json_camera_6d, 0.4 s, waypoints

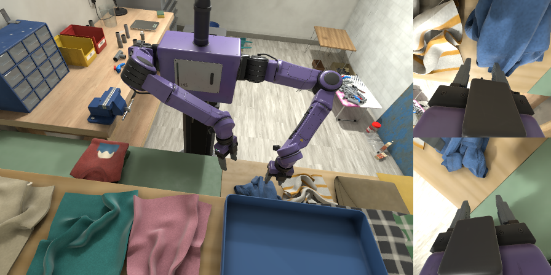R 96 108 925, 17 78 60, -66 55 -52, 61. L 300 196 961, -6 65 76, -99 -12 3, 50. Base. Camera 1686, 6 -65 -76
{"right": {"position": [0.096, 0.108, 0.925], "rotation": [0.730, 0.308, -0.610, -0.661, 0.546, -0.515], "gripper": 0.061}, "left": {"position": [0.300, 0.196, 0.961], "rotation": [-0.109, 0.753, -0.649, -0.992, -0.120, 0.028], "gripper": 0.050}, "base": [0.000, 0.000, 0.000]}

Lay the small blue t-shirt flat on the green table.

{"right": {"position": [0.096, 0.107, 0.925], "rotation": [0.731, 0.308, -0.610, -0.660, 0.546, -0.516], "gripper": 0.061}, "left": {"position": [0.299, 0.220, 0.990], "rotation": [-0.109, 0.754, -0.647, -0.993, -0.117, 0.031], "gripper": 0.047}, "base": [0.000, 0.000, 0.000]}
